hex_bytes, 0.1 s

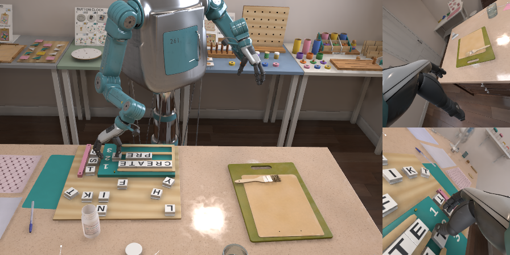R -285 891 1159, 0 100 0, -98 0 -21, 44, tips 15 17 124, 21 76 125, 4 77 125. L 291 671 1473, 0 100 0, -67 0 74, 96, tips 15 12 123, 21 -106 124, 4 -106 125. Base. Camera 960, 3 54 84, 100 -5 0

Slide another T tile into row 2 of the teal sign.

8C99017FC7FA7F86D5886800800800800800800800800800800800800800800800000800800800800800800800800800800800800
